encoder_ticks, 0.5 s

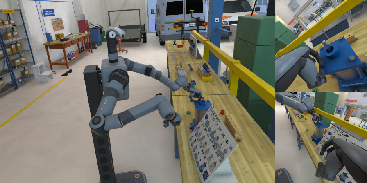R joints -36 48 41 131 100 -81 -12, 330 -382 283, -17 38 -91, 91 42 1, 11, tips 17 28 107, 26 65 108, 6 44 75, -13 40 67. L joints 62 30 -73 89 27 -73 82, 653 -15 222, 7 0 -100, -100 -6 -7, 3, tips 19 -31 109, 25 -57 110, 6 -44 65, -13 -41 58. Torso joints 802. Base. Camera 35 -1383 933, 11 92 -38, 99 -15 -7
1639,2597,2511,3539,3181,1124,1908,11,17,28,107,26,65,108,6,44,75,-13,40,67,2751,2386,1219,3058,2352,1215,2983,3,19,-31,109,25,-57,110,6,-44,65,-13,-41,58,802,0,0,2048

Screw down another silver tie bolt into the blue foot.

1640,2597,2510,3538,3181,1124,1908,11,18,27,107,25,65,108,6,44,74,-13,40,67,2759,2394,1234,3076,2365,1195,2974,12,18,-27,107,26,-65,109,6,-44,72,-13,-40,64,802,0,0,2048
